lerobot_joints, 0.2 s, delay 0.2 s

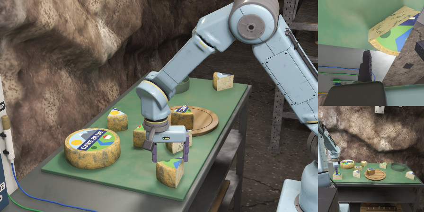R joints -30 30 -28 113 8 49 45, 509 69 92, -1 0 -100, -93 -37 0, 72. Torso joints 516. Camera 100 1099 733, 33 -85 -40, -93 -36 -1
{"j1.pos": -30.2, "j2.pos": 30.0, "j3.pos": -28.5, "j4.pos": 113.4, "j5.pos": 8.3, "j6.pos": 48.9, "j7.pos": 44.6, "grip.pos": 100, "t1.pos": 516.2}

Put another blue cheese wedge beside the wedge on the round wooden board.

{"j1.pos": -27.6, "j2.pos": 33.5, "j3.pos": -26.1, "j4.pos": 114.2, "j5.pos": 12.1, "j6.pos": 44.0, "j7.pos": 42.4, "grip.pos": 100, "t1.pos": 516.2}
